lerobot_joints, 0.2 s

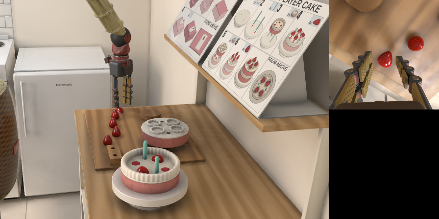R joints -45 47 27 67 -1 37 89, 519 492 943, 2 0 -100, -68 -74 -2, 47. Torso joints 421. Base. Camera 551 -1205 1611, 8 92 -38, 100 -7 4
{"j1.pos": -45.3, "j2.pos": 47.3, "j3.pos": 27.5, "j4.pos": 66.7, "j5.pos": -0.8, "j6.pos": 37.1, "j7.pos": 88.6, "grip.pos": 36, "t1.pos": 421.4, "forward.pos": 0.0, "left.pos": 0.0, "turn_left.pos": 0.0}

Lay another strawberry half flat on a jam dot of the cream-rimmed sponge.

{"j1.pos": -45.8, "j2.pos": 47.7, "j3.pos": 27.4, "j4.pos": 66.5, "j5.pos": -0.2, "j6.pos": 37.3, "j7.pos": 89.5, "grip.pos": 36, "t1.pos": 421.4, "forward.pos": 0.0, "left.pos": 0.0, "turn_left.pos": 0.0}
